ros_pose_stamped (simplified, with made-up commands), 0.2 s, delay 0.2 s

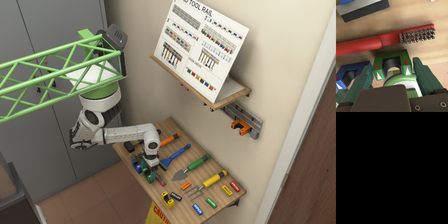R 518 30 55, -14 0 -99, 2 -100 0, 76. Base. Camera 54 -841 1375, 41 61 -68, 83 -56 0
pose: {position: {x: 0.5182, y: 0.0303, z: 0.0547}, orientation: {x: 0.998, y: 0.008, z: -0.070, w: 0.001}}
gripper: {position: 0.0761}
base: {forward: 0.0000, left: 0.0000, turn_left: 0.000}

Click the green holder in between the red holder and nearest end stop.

pose: {position: {x: 0.5164, y: 0.0299, z: 0.0448}, orientation: {x: 0.998, y: 0.008, z: -0.069, w: 0.001}}
base: {forward: 0.0000, left: -0.0001, turn_left: 0.000}
